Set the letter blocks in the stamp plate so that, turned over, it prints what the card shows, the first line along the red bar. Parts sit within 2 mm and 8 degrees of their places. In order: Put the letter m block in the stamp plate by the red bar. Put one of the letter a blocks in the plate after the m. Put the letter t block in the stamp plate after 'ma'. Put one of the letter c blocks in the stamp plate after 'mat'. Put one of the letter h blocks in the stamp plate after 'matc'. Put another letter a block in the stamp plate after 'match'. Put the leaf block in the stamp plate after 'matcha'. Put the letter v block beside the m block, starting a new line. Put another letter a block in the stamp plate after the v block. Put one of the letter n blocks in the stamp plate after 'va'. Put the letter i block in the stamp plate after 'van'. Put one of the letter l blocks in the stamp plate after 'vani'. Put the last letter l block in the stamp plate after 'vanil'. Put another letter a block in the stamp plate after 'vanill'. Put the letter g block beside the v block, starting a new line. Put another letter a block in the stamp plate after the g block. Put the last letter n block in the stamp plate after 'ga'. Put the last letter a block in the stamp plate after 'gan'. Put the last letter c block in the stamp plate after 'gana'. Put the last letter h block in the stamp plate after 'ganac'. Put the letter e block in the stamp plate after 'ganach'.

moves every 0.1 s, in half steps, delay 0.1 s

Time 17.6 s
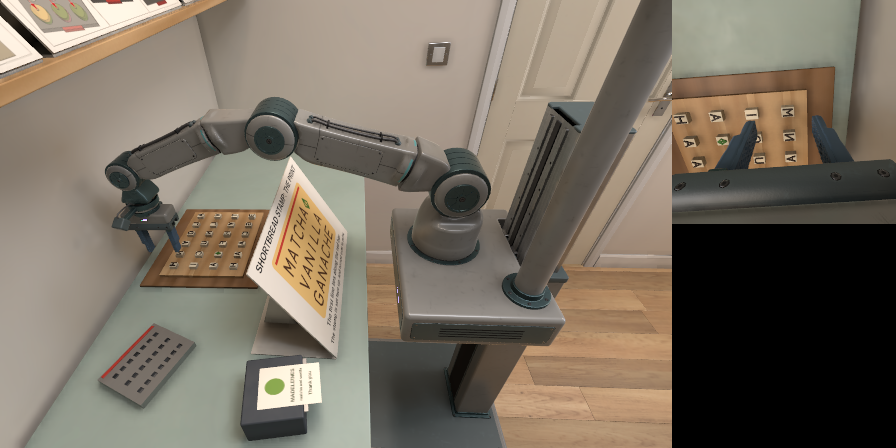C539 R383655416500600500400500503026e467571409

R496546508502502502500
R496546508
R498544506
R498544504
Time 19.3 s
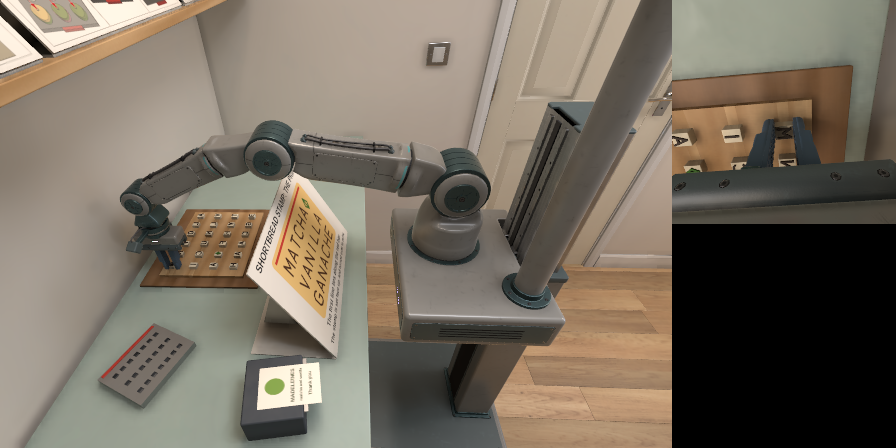C539 R382672418499600501400499504019e465582410

R500484500
R502470496
R503458482500504500500
R506452466500508500500
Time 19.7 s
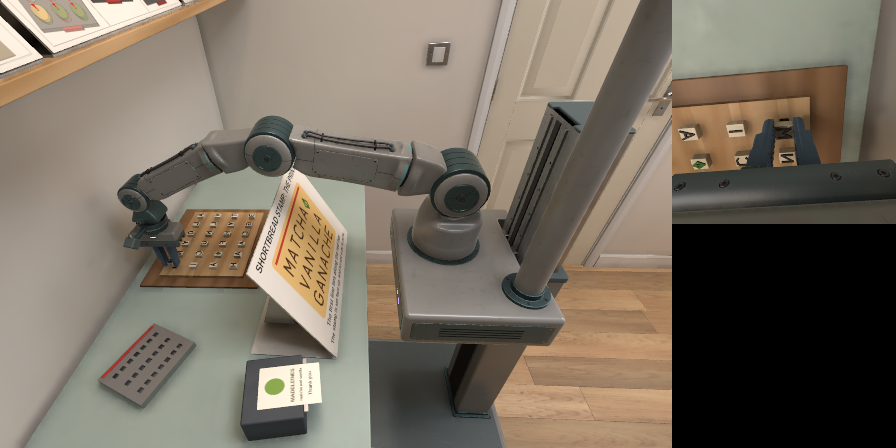C539 R382665416499600501400499506019e465577409

R509456441500512500500
R512466421500516498500
R513478411500518498500
R513486409500518498500e512478457
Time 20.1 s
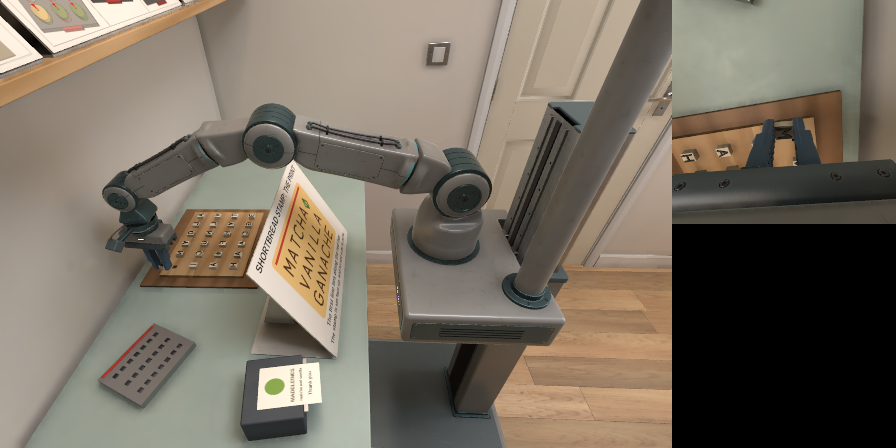C539 R385658399499600501402499518019e467569400

R513490409500518500500
R515496409500516500500
R515500409498516500500
R513504411498518500500
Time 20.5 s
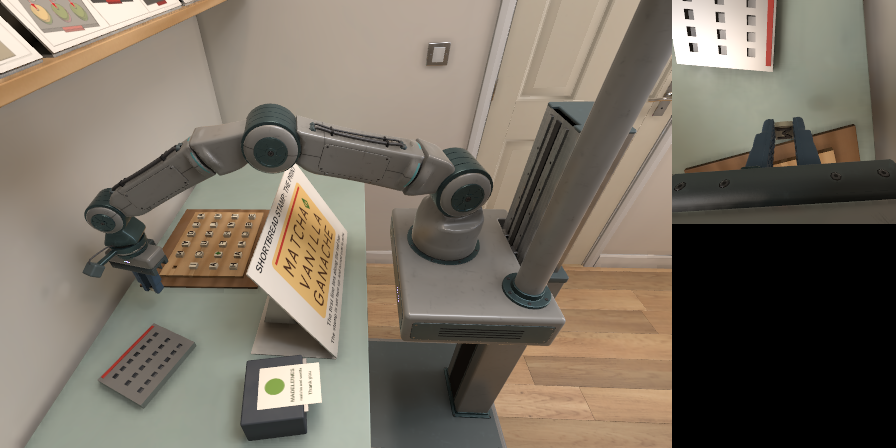C539 R388658379499600500405499530019e469566390

R512510417500518500500
R510516427500516498500
R507520448500512500500
R504522470498508500500
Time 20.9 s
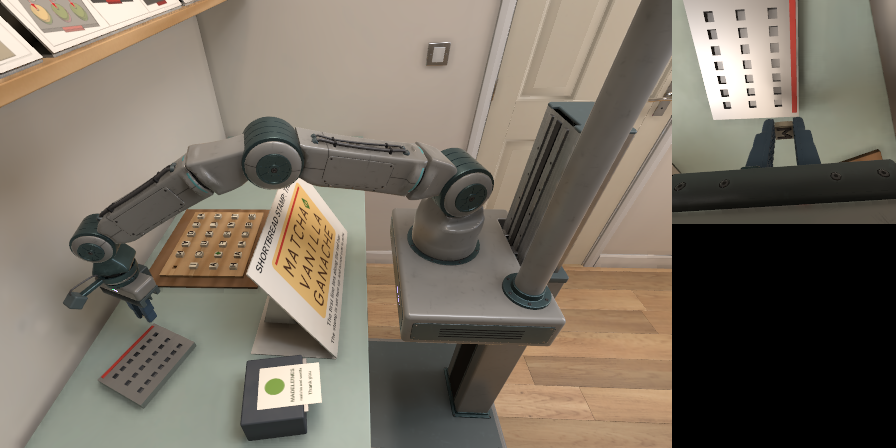C539 R390661365500600501408499540019e470569381

R501512488
R500504496
hold
hold
R500516502502500500500
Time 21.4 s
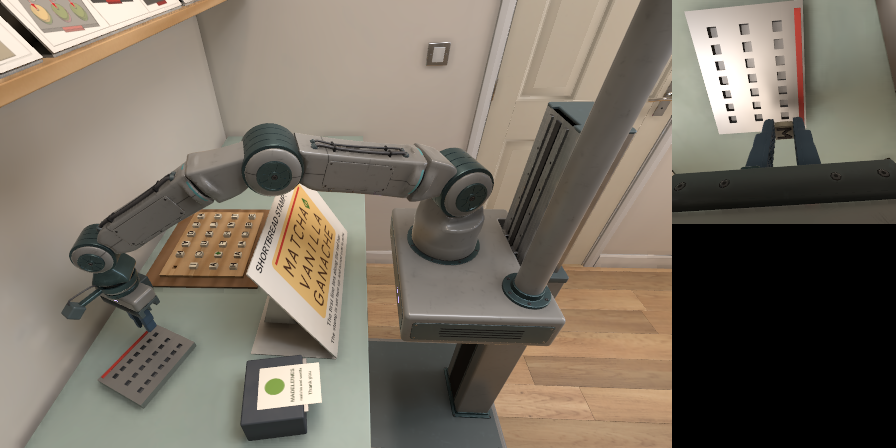C539 R390662364500600500409500541019e470571380

R500528502502500502500
R500528502
R500518502
R500516502
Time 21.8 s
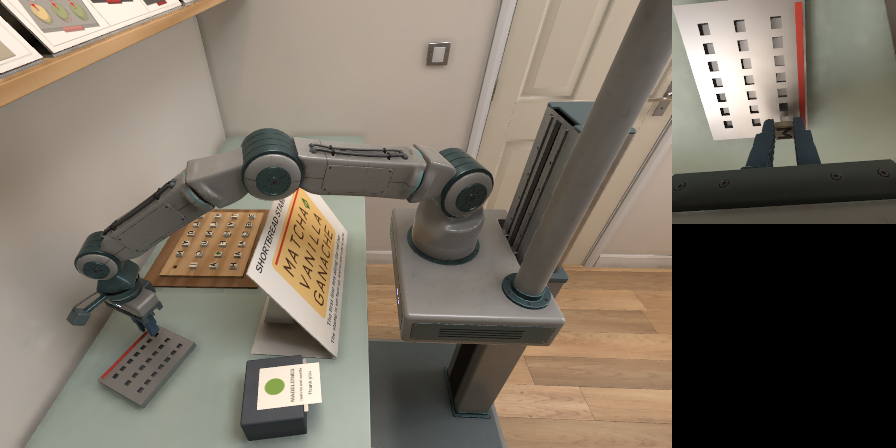C539 R390668364499600501409499541019e469573380

R500518502
R500520502
R500518500
hold
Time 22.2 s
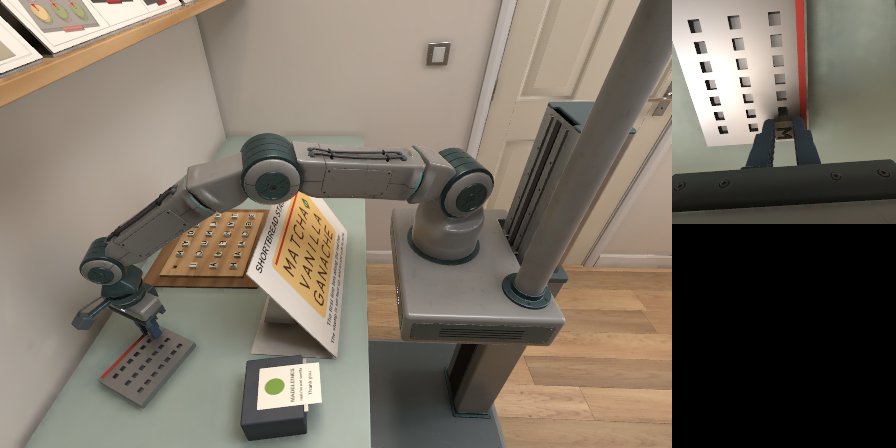C539 R390671365499600501409499541019e469576379

R500504500
hold
hold
R500500500
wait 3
R500500500500500500515
R500500500500500500507
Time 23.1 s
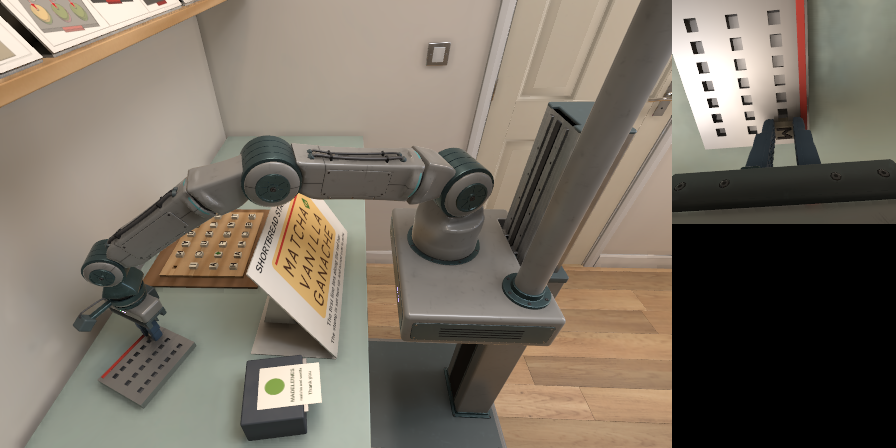C539 R390671365499600501409499541031e469576379

hold
hold
R500496500
R500484502
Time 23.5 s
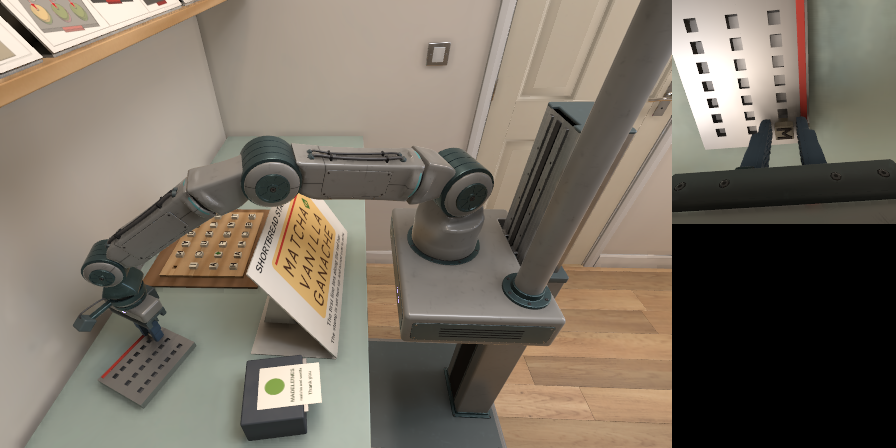C539 R389671364499600501409499541026e469576379

R501472512500492500500
R498468534500468500500
R495472554500442498500
R494478570500418498500
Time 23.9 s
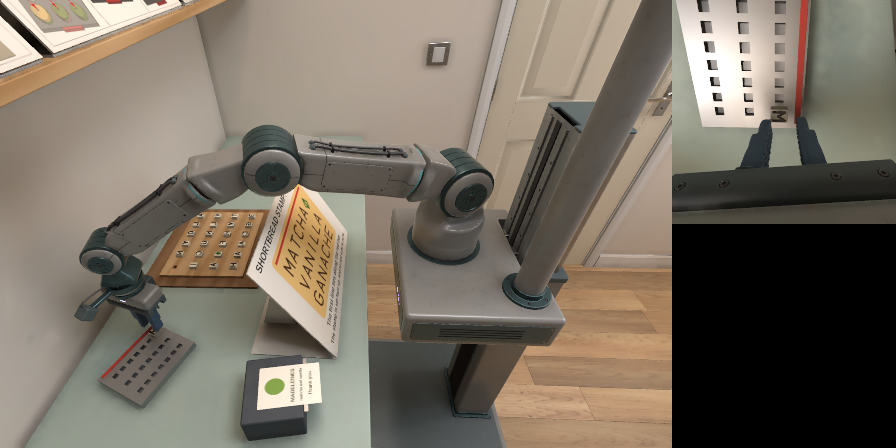C539 R389665373500600501401499511026e469571384

R494484576500400498500
R494488578500394500500
R494490578500394500500
R494492578500394498500
